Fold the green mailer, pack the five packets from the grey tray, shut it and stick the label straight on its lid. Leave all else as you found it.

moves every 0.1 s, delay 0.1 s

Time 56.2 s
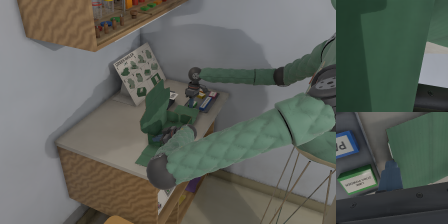C533 R540753649490597479456476413000e671693642 L485745565424549542455507411002e501670428

R489490477499501500540 L502505501500501501500
R489497478498501501540 L502505501500501501500
R490500479495500503540 L502505501499501502500
R492498481490500506524 L503505501498501502500
R491493481484500508500
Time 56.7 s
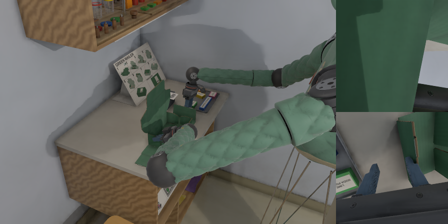C533 R534748638488596474457471414057e667694640 L486745565422549539455501410002e501670430

R493488485481500509500
R490488480480500510500 L502505501
R487491472480501510500 Le501502507
R485494467484501509500
R483496466488500507500
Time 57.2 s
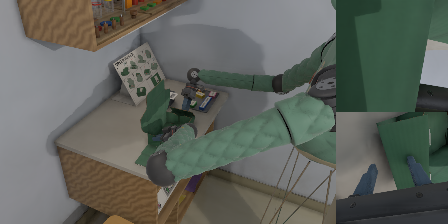C533 R529744628473579445464439430057e668701634 L486745566422549539456500410002e501669431

R484495467494500503500
R484494468500500500500
R487492472507500496500
R488492476514500494500
R490495484521501495500
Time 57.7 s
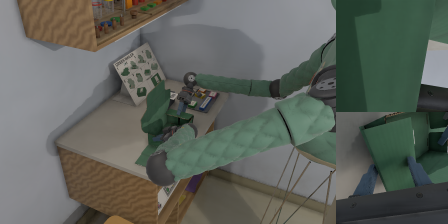C533 R521741613472578444465437431058e663706628 L486745566422549539456500410002e501669432

R491498492526501497500
R493502500530503499500
R492506504532504501488
R492513508532505504500
R492518510530506508500
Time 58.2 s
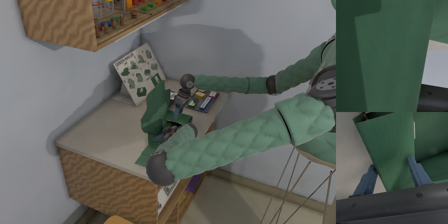C533 R516743611474596489459479411054e657701632 L486745566422549538456500410002e501669432

R493521511524505512500
R493522511518503514463e509509493
R495514509511502512500e510507495
R497506507506501510500
R498505503503500506500
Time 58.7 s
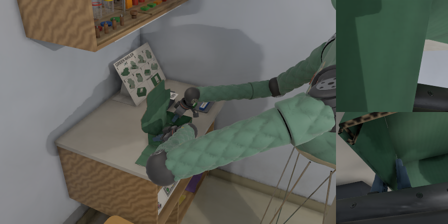C533 R513751616456587522455499411014e660703630 L486745566422550539455500410002e501669432

R499505503502501502495
hold
R500504501501501500500
hold
R500505501
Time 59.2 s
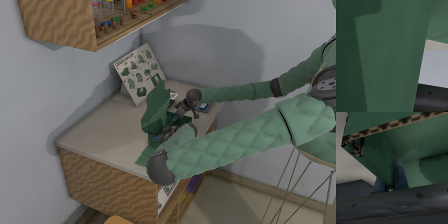C533 R513751617453585523456499410010e663704630 L486745566422550539456500410002e501669432

R500509501
R500514500
R500518500
R501517499500501499503
R501517499500501499497
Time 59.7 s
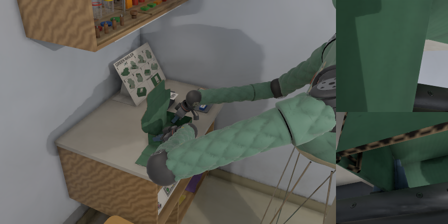C533 R513753617452585523456499410010e663705629 L486745566422550539455500410002e501669432

hold
R500512500501501501496
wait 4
R500502500502501502497
R500493500
R500492500
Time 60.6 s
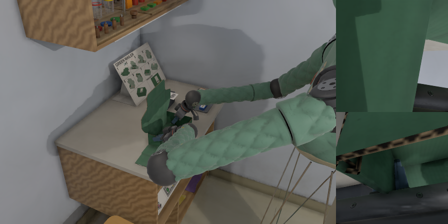C533 R513754617454586522455499410011e662705629 L486745566422550539455500410002e501669432

hold
R500495499
R500496499
hold
hold
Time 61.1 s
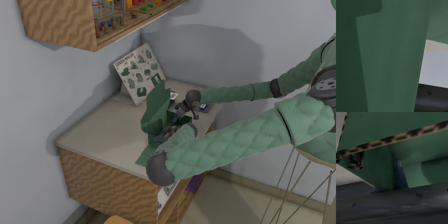C533 R513753617454586523455500410009e662705629 L486745566423550539455501411002e501669431

R499502499
R499507499
R500511499
R500513499
R500514499
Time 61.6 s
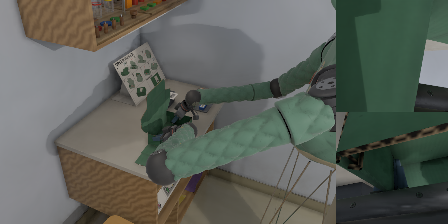C533 R513754617453585523456500410009e663705629 L486745566422550539455500410002e501669432

hold
hold
hold
L500500500500500500500
hold
hold
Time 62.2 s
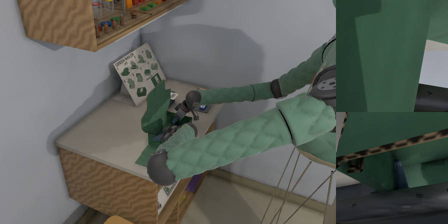C533 R513754617453585523456500410010e662705629 L486745566422550539455500410002e501669432

hold
L500499499500500500500
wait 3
L501499499500500500522
hold
hold
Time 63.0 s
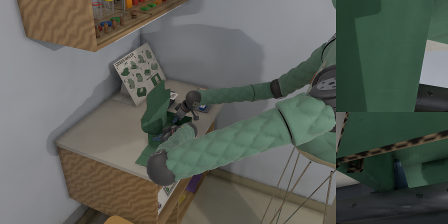C533 R513754617453585523456500410009e662705629 L486745566423550538456500410015e501669432

L500499499
R500510499 L501494499500501499500
R499504499 L506475496496501492500e491482496
R499498499 L508460489491500482500e484465490
R499496499 L500466470487500473500e483457476
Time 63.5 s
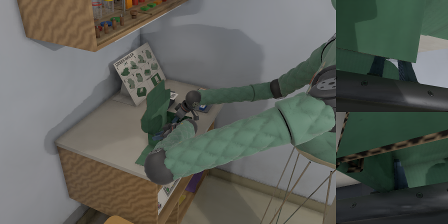C533 R513754617454586523456500410009e662705629 L487742565425555538455500411024e500666431

R500497499501501501495 L491483452485500468476e489466460
R501497498501501501495 L485498439486501466500e495474451
R502498498500501501495 L484506436489502464500
R501498499499500502500 L482511438491503464500
R501499500498500502500 L482513440492502464500
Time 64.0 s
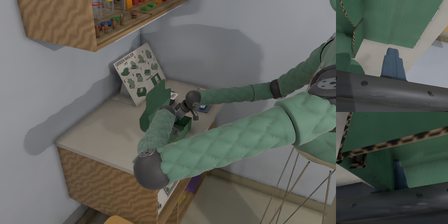C533 R513754617453585524454500411009e663706629 L481736540472594520454505411000e495649410

R501499501497500502500 L486525453498502470500
R501499501496500502500 L489539467505502478500e511519482
R501499501496500502500 L495544482507501488500e509522495
R501499500496500502500 L500536496
L503521502501500499500
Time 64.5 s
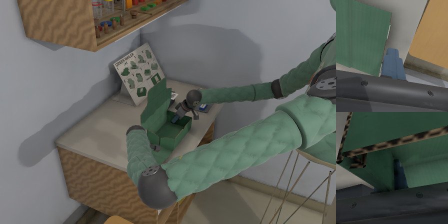C533 R513754617451585520455494411009e665706629 L475750522510597521456523413000e499651395

hold
R501498500499500501500
R501498500
hold
hold
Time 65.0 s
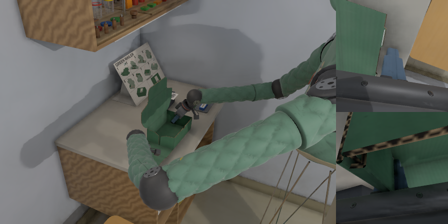C533 R513753617450585517455491411009e665706629 L476756522511597522456525413000e499654397

R502499500
R503499501 L501499501
hold
R502499501
R501499500
hold
L502498501
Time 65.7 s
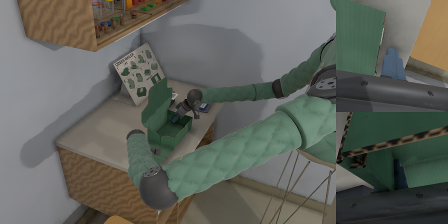C533 R513754618450585517455491411009e666705629 L476756523511597522456524413000e499654397

L504497505
L506495509
L506490511
L506485511
R501499499501500500500 L508483514
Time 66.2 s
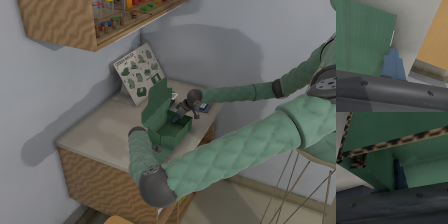C533 R513754618450585518455492411009e666705629 L477754526511597522456524413000e499654399

R500499498502500500500 L511483519500500500540
R499499495502499500500 L511489521500500500540
R499499495501499500500 L511496519501500500540e497504520
R499499496501499500500 L510500518506500498539e500508512
R499498497502499501500 L510499517511500495500
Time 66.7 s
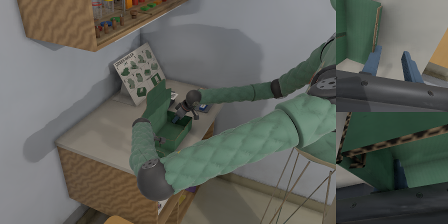C533 R513754618454586523454499411009e664705629 L481748534511597522456525414049e497653404

L509494515515500492500
L508487514518500491500
L510489518520499491500
L515492526520499490500
L517495531517500492500e509526512
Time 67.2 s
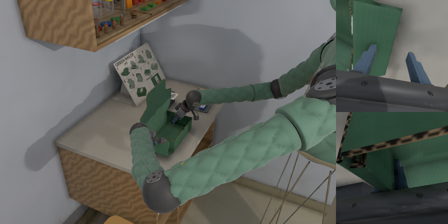C533 R513754617453585524455500411009e663706629 L486745543525584549462555425057e501660399

L518496534513500494500
L517495533
L517494530500500500500
L515491528493500504500
L513492523487500507500
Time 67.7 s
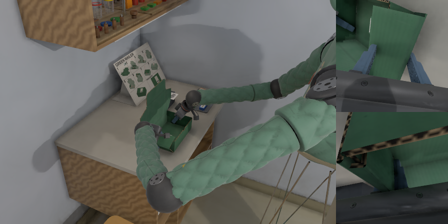C533 R513754617454585523455500411009e663705629 L494742559530575559466566433058e503668405

L508494518483500513500e482474545
L502499511481499518500e483472545
L495502506481498523500
L492507503481496527488
L488512500483495529500
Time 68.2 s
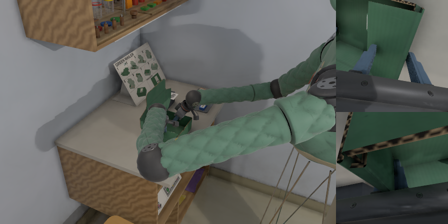C533 R513754617454585523455500411009e663705629 L496742566504594534454532417058e496656424

L485518498487494530500
L485520498494494527500e503506529
L486520498500496523462
L489513497504498517500
L492506496504499512500
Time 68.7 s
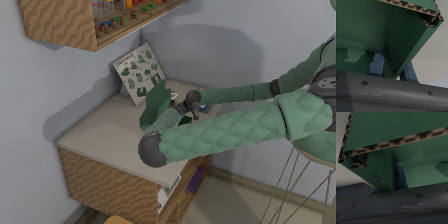C533 R513754618454586524454500411009e663706629 L489751567459589521455500411016e495655438

L497503499503500506500
L498502498
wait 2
L499502498
L499503498
L499507498
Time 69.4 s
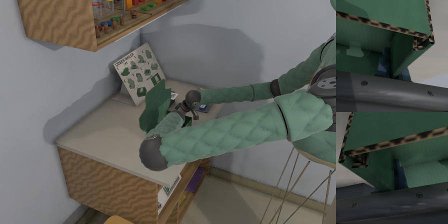C533 R513754618455586524454500411009e663705629 L487752566453585524454500411009e496657437

L499512498
L500515498e504508509
L500516498
L500515498
hold
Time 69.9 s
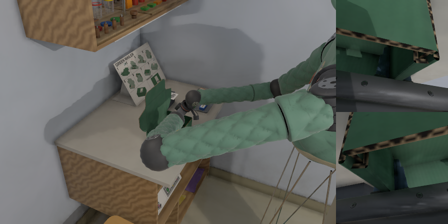C533 R513754618455586524454500411009e662705628 L487754566454585524454500411010e497658438

L499513498
hold
L500499499500500500500
hold
hold
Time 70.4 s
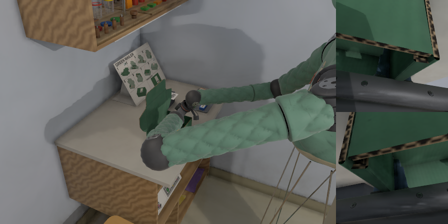C533 R513754618455586524454500411009e662705628 L488754566455586523454500411010e496658438

hold
hold
L501498498500500500500
hold
hold
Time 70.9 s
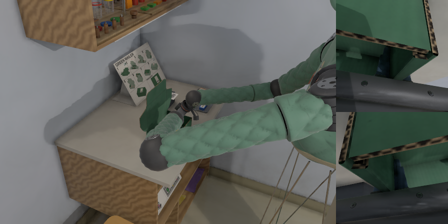C533 R513754618454585524454500411009e663706628 L487754566456587523454500411010e496658437

hold
L500498499500500500500
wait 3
R500499498500499500521 L501499499500500500521
hold
hold
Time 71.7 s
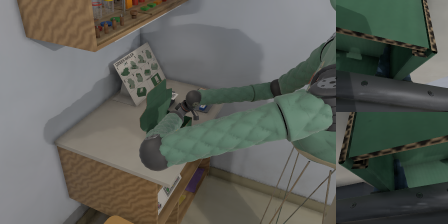C533 R513754618453585524454500411009e663706628 L488754566456587523453500411009e496658437

hold
R501498499 L501498499501500501500
R508487497 L506485497502498504500
R516472495 L513470494
R520458493498500495500 L518458492499499496500e493481495
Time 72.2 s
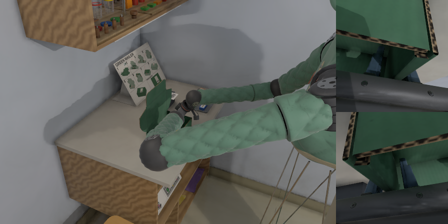C533 R513753617454585523455500411030e664705629 L488754566456587523454500411030e496658437

R519454491495500488500 L519454490494500488500e490473498
R515462495495502481500 L513462489488498485500e491473509
R513479500499503476500 L507479487482497485500
R509490504502504475500 L501491488479496487500
R507499506504504476500 L500499490478496489500
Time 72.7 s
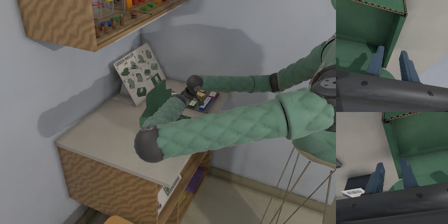C533 R523735615474595520453506412030e659698635 L496735561468594509457494410030e492646436

R505506503503502484500 L500505494485498493500
R503509500502501493500 L501508497493499497500
R502512498 L502512497
R501512498 L502513498
R501513498 L500511498
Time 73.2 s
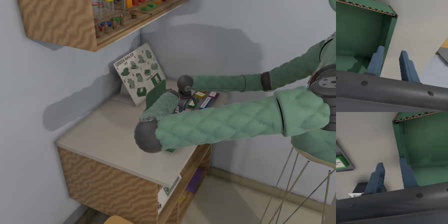C533 R525737617497597524453520414029e649697634 L495737558479597487459479411030e493646445

L500511498
hold
hold
L496491502500501500500e499494507
L494481505
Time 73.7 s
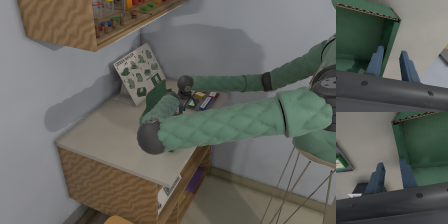C533 R525738617496597524453519414028e649697633 L496741559479597488458480411031e494648446

L493481502500501500500
L495490495
L496500493
L498506496
R501512499501500499500 L500512498
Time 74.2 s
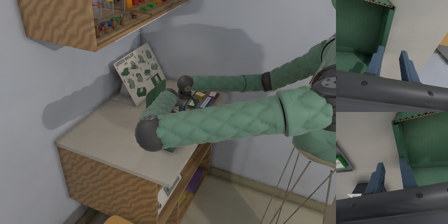C533 R525738617496597524453519414028e649697633 L493736558479597488457480412030e492644445

L500513499
L500513498
hold
hold
R501496499 L499496497e499496504
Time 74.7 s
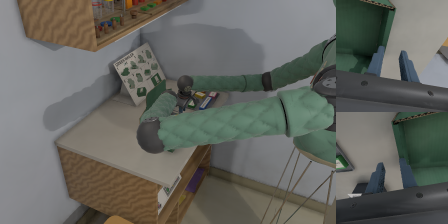C533 R525738617496597524453519414028e648697633 L493738558479597489457481412029e493646445

R503483503 L499481495500502501500
R513482521e510487515 L498469485506512501500
R526488540501501500528 L498464472513522501500
R531497548500508501500 L498465464517528501500
R527503547498518502500 L497466465518530501510e502485425
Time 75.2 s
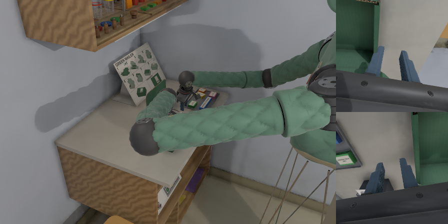C533 R527734623498597524453520414030e654693639 L491731555478597496448485416030e490640432

R519507540496531504500 L494470474518530501500e505485435
R513510535494542504500 L490473485516531500500e506486448
R509512534493548505500 L486474501513532500500e504488470
R509512533493549505500 L485473515510532501500e499486494
R511512533494548505500 L485473526509533502500e496489510
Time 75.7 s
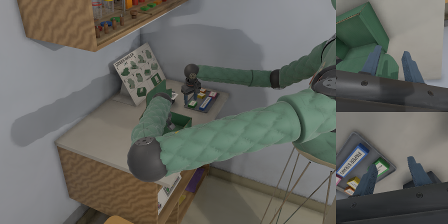C533 R539737646503599516412510454058e663696637 L488713543488592538409505459040e492631400

R512512533494548505500 L485472532508534502500
R512510533494548505500 L485471534508533502500
R512510531494546505500 L484471533508533502500
R507506519497529503500 L484472533508533502500
L485474531507531501500
